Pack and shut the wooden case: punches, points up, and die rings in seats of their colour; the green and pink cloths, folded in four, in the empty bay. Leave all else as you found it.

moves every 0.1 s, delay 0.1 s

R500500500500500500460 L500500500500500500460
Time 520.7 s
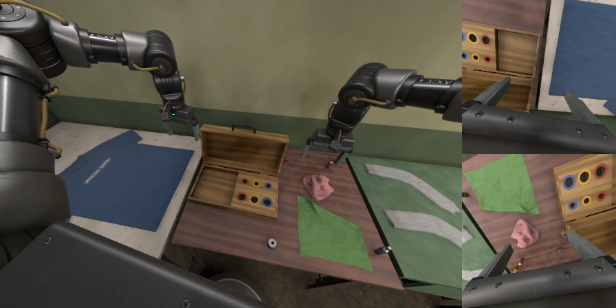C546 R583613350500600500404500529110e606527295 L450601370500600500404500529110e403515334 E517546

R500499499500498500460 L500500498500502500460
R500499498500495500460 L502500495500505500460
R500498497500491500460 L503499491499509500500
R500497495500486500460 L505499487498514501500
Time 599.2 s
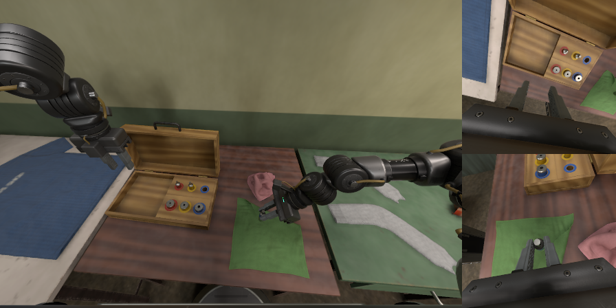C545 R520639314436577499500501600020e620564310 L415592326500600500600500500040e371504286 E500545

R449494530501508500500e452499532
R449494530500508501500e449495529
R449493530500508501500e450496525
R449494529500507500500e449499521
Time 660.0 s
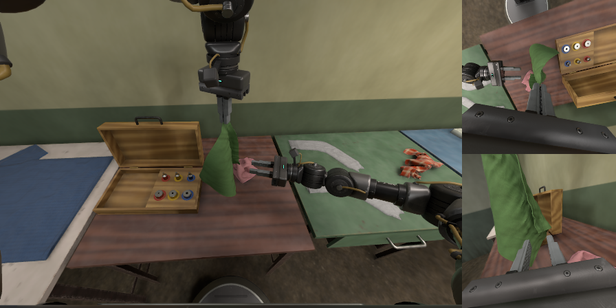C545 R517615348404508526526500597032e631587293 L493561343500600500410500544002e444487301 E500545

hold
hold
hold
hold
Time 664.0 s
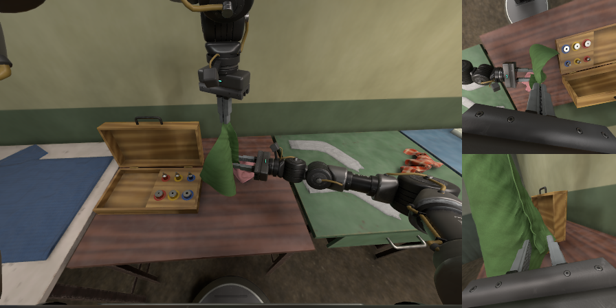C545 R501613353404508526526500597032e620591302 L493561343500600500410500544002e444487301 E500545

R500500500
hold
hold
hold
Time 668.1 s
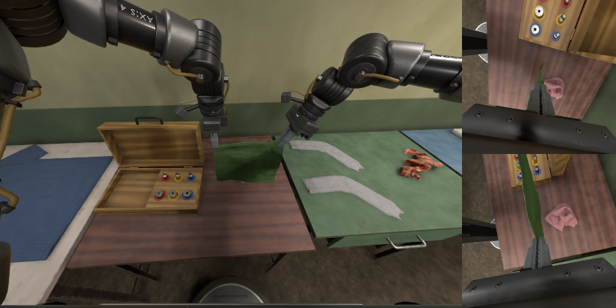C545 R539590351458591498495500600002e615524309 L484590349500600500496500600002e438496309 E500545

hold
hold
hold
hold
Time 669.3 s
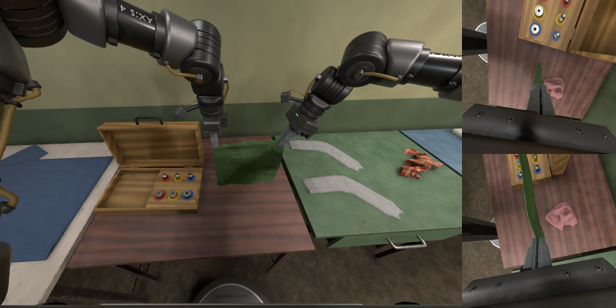C545 R539590351458591498495500600002e614524309 L484590349500600500496500600002e437496309 E500545

hold
hold
hold
hold
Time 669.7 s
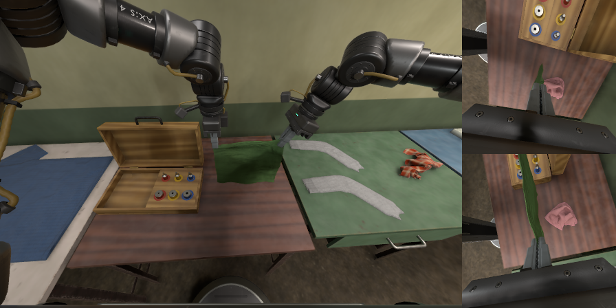C545 R539590351458591498495500600002e614524309 L484590349500600500496500600002e437496309 E500545

R500506493500500499500 L499506493
R500512485500500498500 L500513485
R501519477500500497500 L500521477
R501524474500500496500 L500525473500500500500
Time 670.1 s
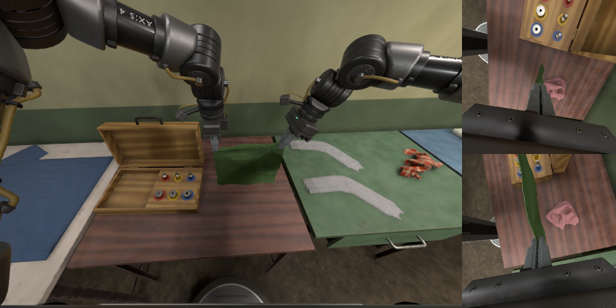C545 R539593347460592498495500600002e616526309 L484593345500600500496500600002e436497310 E500545

R501529473500500496500 L500530473
R501532474500500496500 L500532474e501512508
R501532473500500496500 L500532473
R501531470500500496500 L501531470
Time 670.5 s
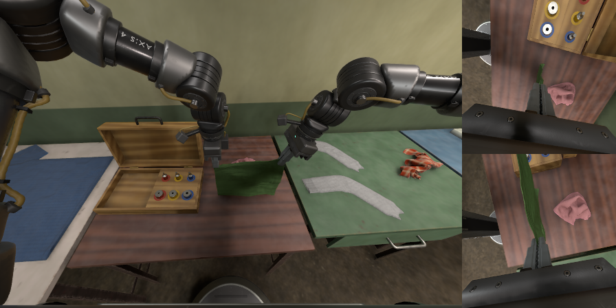C545 R540604337465594499496500600002e618531309 L485605335500600500496500600002e435502314 E500545

R501530467500500497500 L501529467
R501529464500500497500e501512502 L501528465
R501528464500500496500e499510504 L501527464
R501527464500500496500e496511506 L501527464
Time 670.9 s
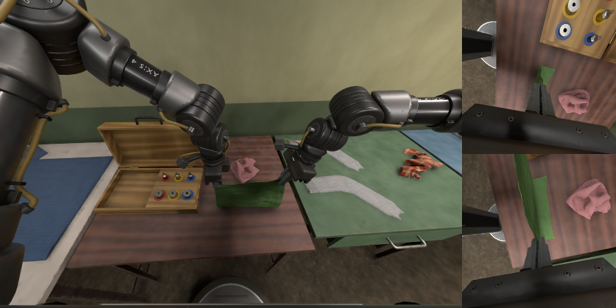C545 R540616324470595499496500600002e618536310 L485617322500600501496499600002e438508317 E500545

R501528464500500496500e494514508 L501528464
R502528464500500496500e493515509 L501527464
R502528465500499496500e489517511 L501527465
R501526466500499497500e485516512 L501526466
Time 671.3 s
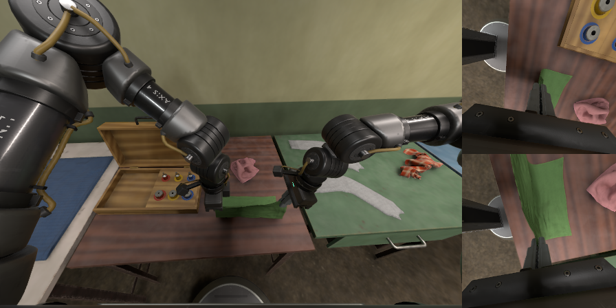C545 R541627310475597500496499600002e615542314 L486628308500600500496500600002e445515320 E500545

R500518475500500498500e486504510 L501518476
R500511485500500498500e484491509 L500511485
R495508487499498499500e472467511 L499507491
R496506489e454441509 L500506493
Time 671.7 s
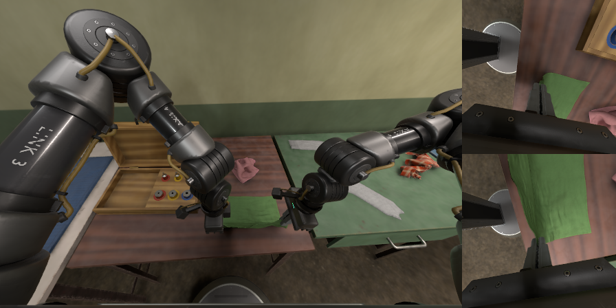C545 R541635301478598500496499600002e607539318 L486635299500600500496500600002e451520322 E500545

R502504496500501499500e455440504 L500505494
R505499502e475464498
hold
hold
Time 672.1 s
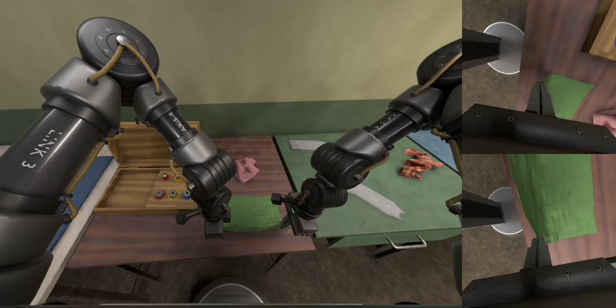C545 R542636299479598499496500600002e596523319 L487636297500600500496500600002e453521322 E500545

hold
L499500500
hold
Re495497500 L498500499
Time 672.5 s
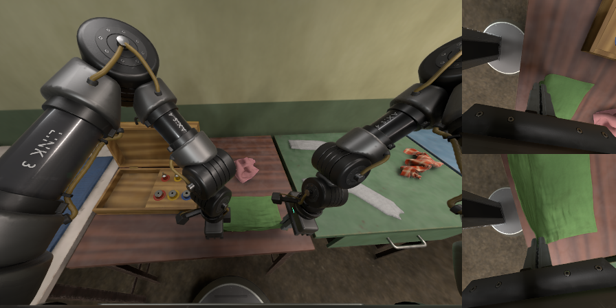C545 R541636299479598499496500600002e596523319 L486636297500600500496500600002e452521321 E500545

R499499500
L499500500
hold
hold
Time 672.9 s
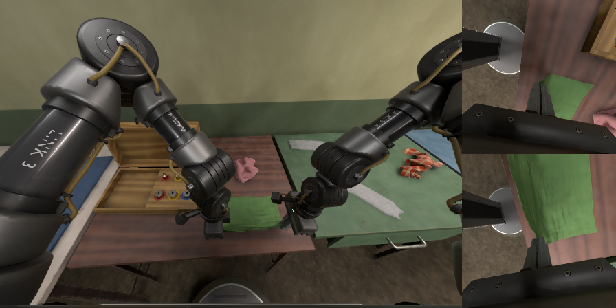C545 R541636299479598499496500600002e594522319 L486636297500600500496500600002e452521322 E500545

hold
hold
R502498505500501501500e509501496 L501498508500501500500
R503496512500502501500e521505494 L502496517500502500500
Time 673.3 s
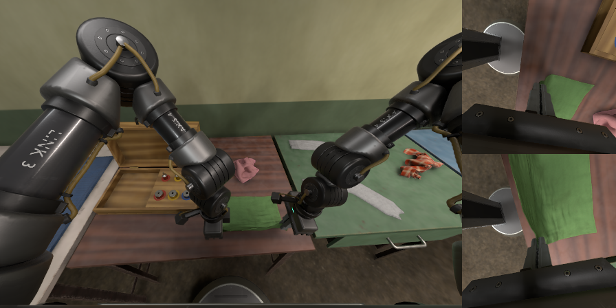C545 R541635300479598499496500600002e595522318 L486636298500600500496500600002e451521322 E500545

R504494521500503502500e533510490 L503494528500504501500
R505494527500504503500e535515488 L504494535500505501500
R505497532500504503500e535521488 L505497539500504500500
R504502533500503502500e528527492 L504502539500503500500
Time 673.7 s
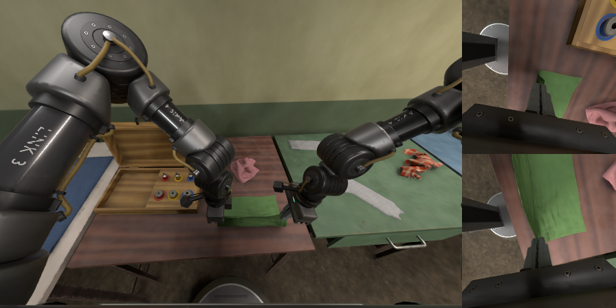C545 R543633310475597500501500600002e609528314 L487634311500600500501500600002e446520322 E500545

R503509532501502501500e519532497 L502510536
R502515532e508528502 L501515534501501500500
R501519531 L500519532e494524509
R500520529500500500500 L500520530e494527509
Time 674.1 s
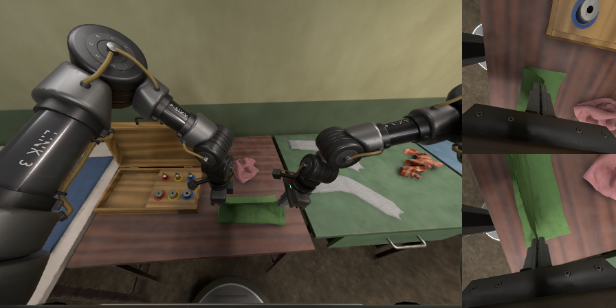C545 R543639323474597501503500600002e613538314 L488639325500600500503500600002e444526325 E500545

R500521526 L499521526e496527508
R500521522e497521505 L500521522e498526507
R501521517e499526504 L500522517e497527506
R501520514e499523503 L500521514e497526505
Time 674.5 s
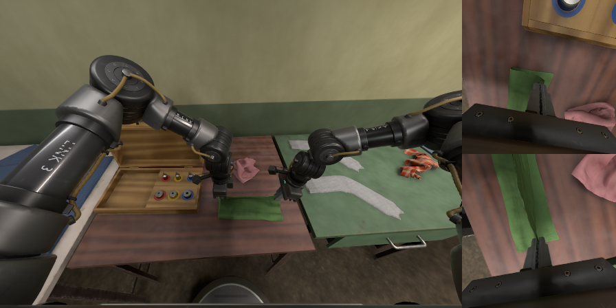C545 R544647332474597501503500600002e612547316 L488648334500600500503500600002e443537327 E500545

R501519511 L500519511e501520503
R500516508 L500516508e501517502
R500514505 L500514505e499517502
R500511504 L500511504e497516502
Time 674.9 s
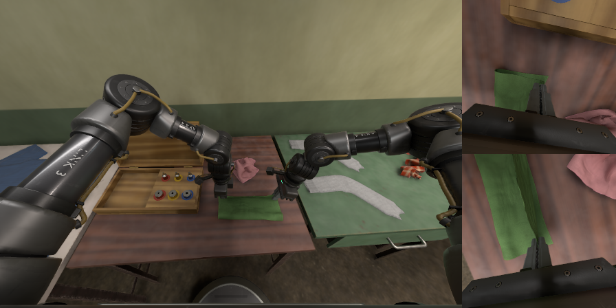C545 R544654335474597501503500600002e610552317 L488654338500600500503500600002e443544329 E500545

R500506503 Le498510501
L499503500
L499502499
R500500500
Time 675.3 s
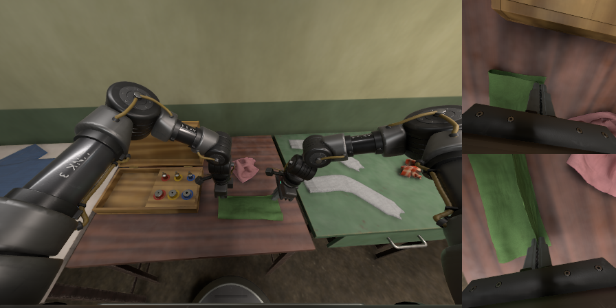C545 R544655336474597501503500600002e610553318 L488655339500600501503499600002e442546329 E500545

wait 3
R501500500
hold
hold
R501501500
hold
hold
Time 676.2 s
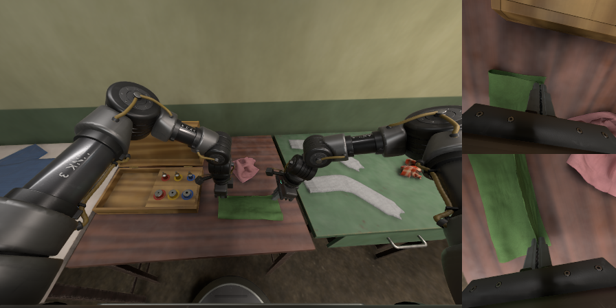C545 R544655336474596501503500600002e610553318 L488655339500600501503499600002e442546329 E500545

R500500500500500500514 L500502499499500500514
hold
hold
hold
hold
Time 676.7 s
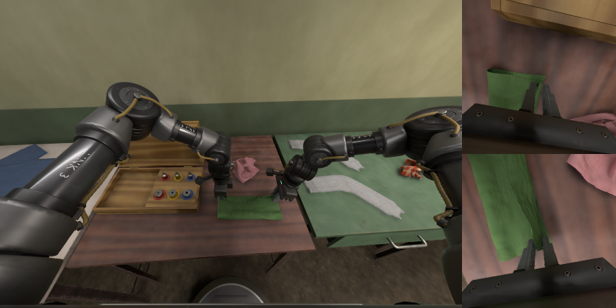C545 R544655336474596501503500600016e610553318 L488656338500600500503500600016e442547329 E500545

hold
R500495500 L500494499
R500488501 L500486499
R499478506500501501513 L499478499500504500524
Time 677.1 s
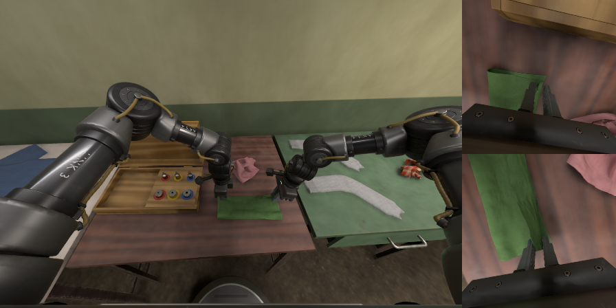C545 R544654336474596501503500600016e611552317 L488654338500600500503500600016e441545329 E500545

R497469515500503502500 L499474497500510500500
R495468527500505503500 L499478496500515500500
R492473541500506505500 L499488495500518500500
R490480550501507506500e489493506 L499496495500519500500
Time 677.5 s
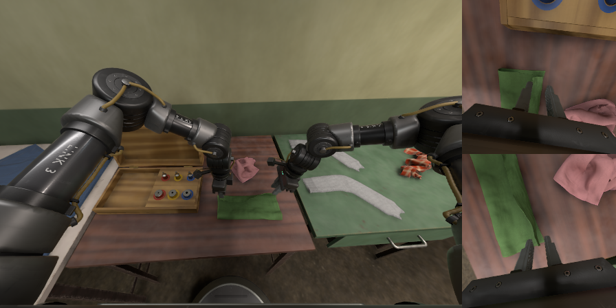C545 R543643344471596502508500600029e610546317 L488646337500600500518500598040e440538328 E500545

R490483554501507507500e485495508 L499499496500520500500
R490483552501508507500 L499499495500520500500
R491484548501508506500 L498500494500520500500
R492486540502506505500 L499499494500520500500
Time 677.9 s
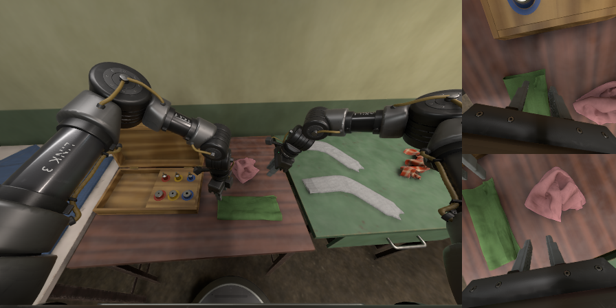C545 R539637365462592506518501598029e604545320 L488646335500600500544500590040e441536327 E500545

R494490529502504504500 L499498494500520500500e504493498
R497494517 L499498494500520500500e506491497
R499497507 L499498494500520500500e503494498
L499499494500520500500e496503501
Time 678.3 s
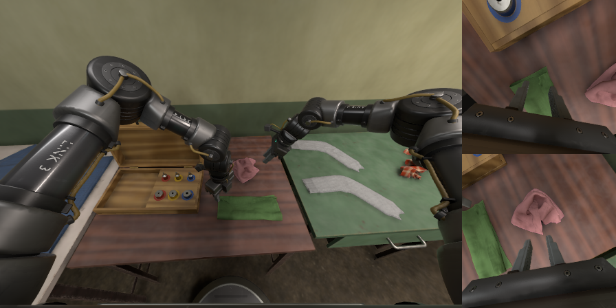C545 R536633375459591510523500597029e601546322 L487645333500600500567500574040e442533327 E500545

R500500500500501500500 L498499495500520500500e494506502
R500500500 L498499495500520500500
L499499495500520500500
L500498494500520500500
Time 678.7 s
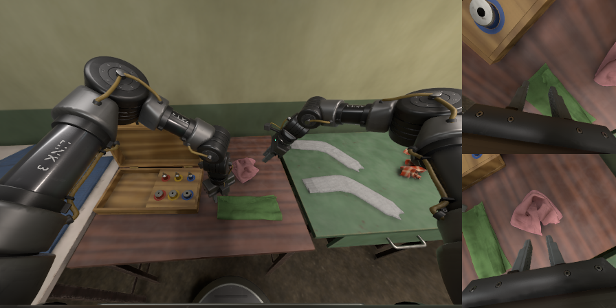C545 R537633375459591510523500597029e601546322 L487645331500600500585500552040e441534327 E500545

L499498494500520500500
L498498495500520500500
L498499495500520500500
L499499494500519500500
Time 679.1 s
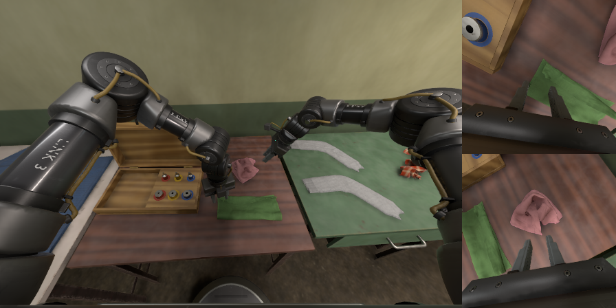C545 R537633375459591510523500597029e601546322 L486644329500600500596500527040e441532327 E500545

L500499494500518500500e500501500
L500499495500516500500e497504501
L499499497500512500500e497503501
L498500499500507500500
